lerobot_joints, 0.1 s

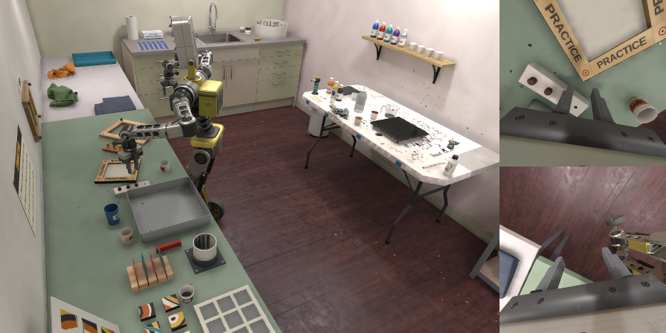R joints 122 82 -123 129 -88 86 -36, 320 -320 121, 0 0 -100, -99 13 0, 70. L joints 86 123 -96 114 89 -81 -33, 184 543 81, 0 -1 -100, -42 -91 1, 32. Torso joints 434. Base. Camera -582 1846 1097, 11 -82 -56, -98 -18 6
{"right_j1.pos": 121.6, "right_j2.pos": 81.5, "right_j3.pos": -123.0, "right_j4.pos": 129.3, "right_j5.pos": -87.7, "right_j6.pos": 85.9, "right_j7.pos": -36.3, "right_grip.pos": 64, "left_j1.pos": 86.4, "left_j2.pos": 122.8, "left_j3.pos": -95.7, "left_j4.pos": 114.2, "left_j5.pos": 88.9, "left_j6.pos": -81.3, "left_j7.pos": -33.2, "left_grip.pos": 29, "t1.pos": 433.8, "forward.pos": 0.0, "left.pos": 0.0, "turn_left.pos": 0.0}

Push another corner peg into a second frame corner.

{"right_j1.pos": 121.7, "right_j2.pos": 81.5, "right_j3.pos": -122.9, "right_j4.pos": 129.3, "right_j5.pos": -87.5, "right_j6.pos": 86.1, "right_j7.pos": -36.3, "right_grip.pos": 64, "left_j1.pos": 87.2, "left_j2.pos": 125.3, "left_j3.pos": -97.1, "left_j4.pos": 106.5, "left_j5.pos": 89.1, "left_j6.pos": -80.6, "left_j7.pos": -44.4, "left_grip.pos": 29, "t1.pos": 432.8, "forward.pos": 0.0, "left.pos": 0.0, "turn_left.pos": 0.0}
